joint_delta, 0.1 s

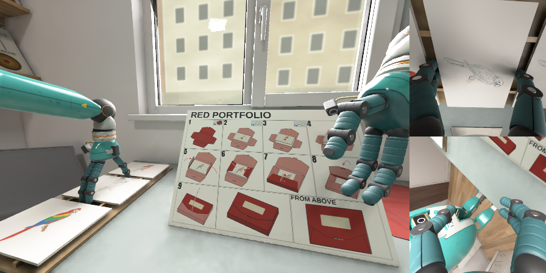R joints 120 90 -106 117 -36 59 -87, 377 -171 914, -29 60 -74, 30 -68 -67, 80, tips 0 -49 146, 12 48 147, -12 48 147. L joints 90 61 -72 66 -91 77 15, 614 332 759, 1 0 -100, 98 -18 0, 126, tips 0 78 144, 12 -77 145, -12 -77 145. Torso joints 401. Base. Head 3 9. Camera 191 5 986, 99 5 -16, 5 -100 0

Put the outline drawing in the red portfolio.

R500500500500500500500501t500500500i500500500m500500500 L497499499499499497500500t500492504i500505502m500505502
